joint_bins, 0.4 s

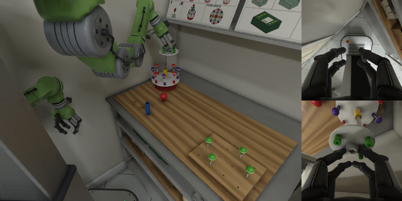R joints 11 41 24 60 92 143 90, 635 -438 280, 6 -52 -85, 99 12 0, 25, tips 19 -20 147, 18 21 146, -18 8 143, -18 -8 143. L joints -39 -55 55 101 44 -125 173, 242 70 25, 0 0 -100, 0 -100 0, 29, tips 18 23 147, 18 -22 146, -18 -22 146, -18 23 146. Torso joints 734. Base. Camera -320 -386 619, 80 7 -60, 5 -100 -6

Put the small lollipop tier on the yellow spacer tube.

119 146 111 115 134 118 154 18 128 132 126 128 123 125 128 123 126 128 133 126 128 128 128 128 128 128 128 59 128 128 128 128 128 128 128 128 128 128 128 128 128 128 128 128
